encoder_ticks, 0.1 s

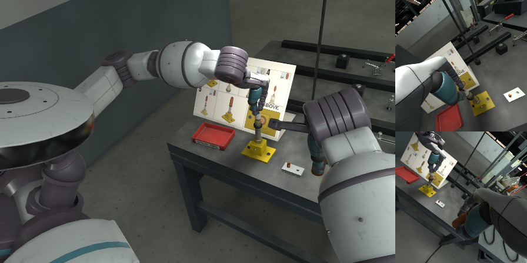R joints 118 65 -60 124 -100 79 -148, 664 -224 300, 0 0 -100, 90 44 0, 19, tips 21 39 153, 30 81 155, 6 75 155. L joints 124 39 -79 110 54 -97 84, 789 109 217, 0 1 -100, -95 -33 0, 0, tips 20 -44 152, 24 -73 155, 9 -55 79. Torso joints 271. Camera 199 -498 849, 38 67 -64, 80 -59 -14
3390,2786,1370,3460,907,2951,365,19,21,39,153,30,81,155,6,75,155,3458,2497,1150,3297,2662,939,2998,0,20,-44,152,24,-73,155,9,-55,79,271

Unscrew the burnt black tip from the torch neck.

3390,2786,1370,3458,908,2952,364,4,22,50,149,29,71,152,6,73,154,3438,2561,1177,3303,2731,1139,2687,4,21,-41,152,24,-76,154,9,-55,79,270
